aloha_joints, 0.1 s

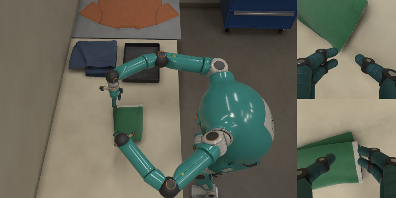R joints 128 30 -76 47 -83 98 -46, 642 -29 100, -1 -1 -100, 2 -100 1, 40, tips 0 -29 145, 12 28 147, -12 28 147. L joints 98 82 -53 99 107 -75 -9, 567 220 94, 16 -41 -90, -60 68 -42, 30, tips 0 24 145, 12 -23 146, -12 -23 147. Torso joints 338. Base. Camera 306 1023 1651, 8 -58 -81, -99 -14 0
[1.712, 1.424, -0.931, 1.732, 1.869, -1.313, -0.159, 0.24, 0.000, 0.024, 0.145, 0.012, -0.023, 0.146, -0.012, -0.023, 0.147, 2.237, 0.526, -1.333, 0.817, -1.455, 1.704, -0.803, 0.31, 0.000, -0.029, 0.145, 0.012, 0.028, 0.147, -0.012, 0.028, 0.147, 0.338, 0.000, 0.000, 0.000]

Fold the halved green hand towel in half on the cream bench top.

[1.653, 1.404, -0.902, 1.680, 1.914, -1.274, -0.366, 0.24, 0.000, 0.024, 0.145, 0.012, -0.023, 0.146, -0.012, -0.024, 0.147, 2.226, 0.499, -1.340, 0.774, -1.464, 1.687, -0.835, 0.31, 0.000, -0.029, 0.145, 0.012, 0.028, 0.147, -0.012, 0.028, 0.147, 0.338, 0.000, 0.000, 0.000]
